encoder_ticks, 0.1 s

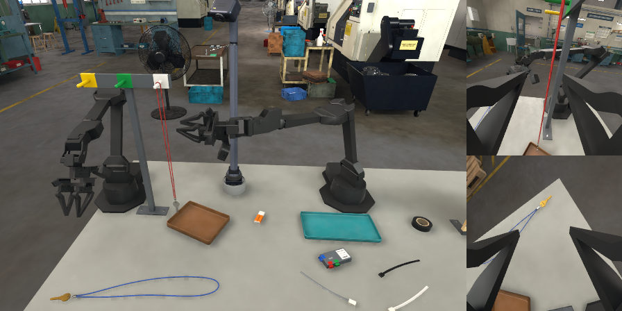R joints 0 -31 133 1 43 -149, 367 -469 186, 57 1 -82, -44 -84 -32, 66. L joints 67 19 69 81 26 102, 222 -152 395, -6 -100 -4, -100 5 6, 48. Camera 997 12 747, -86 -1 -50, -1 100 -1
2044,1697,3560,2062,2538,357,66,2816,2263,2835,2971,2344,3213,48

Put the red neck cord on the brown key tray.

2044,1697,3560,2062,2538,357,66,2835,2295,2784,2925,2331,3268,39
